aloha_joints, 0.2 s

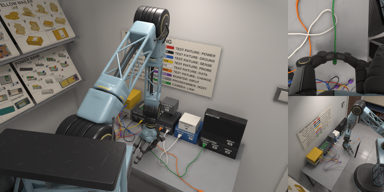R joints 19 54 2 122 -11 6 -148, 534 -139 42, -3 2 -100, -78 63 4, 0, tips 0 -14 158, 30 123 159, 0 6 160, -30 119 162. Torso joints 678. Base. Camera -403 -237 975, 85 12 -52, 15 -99 2
[0.331, 0.946, 0.042, 2.129, -0.188, 0.108, -2.578, 0.00, 0.000, -0.014, 0.158, 0.030, 0.123, 0.159, 0.000, 0.006, 0.160, -0.030, 0.119, 0.162, 0.678, 0.000, 0.000, 0.000]

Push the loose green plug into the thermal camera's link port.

[0.354, 0.880, 0.054, 2.146, -0.128, 0.146, -2.503, 0.00, 0.000, -0.008, 0.155, 0.030, 0.126, 0.156, 0.000, -0.004, 0.154, -0.030, 0.123, 0.158, 0.678, 0.000, 0.000, 0.000]
